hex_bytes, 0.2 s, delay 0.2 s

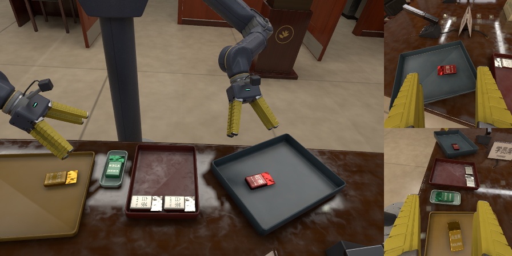R -277 498 517, 78 63 3, 3 0 -100, 110. L 226 498 574, 26 61 -74, -94 0 -34, 110. Camera 1426, 5 65 76, 100 -8 0

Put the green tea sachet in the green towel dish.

done
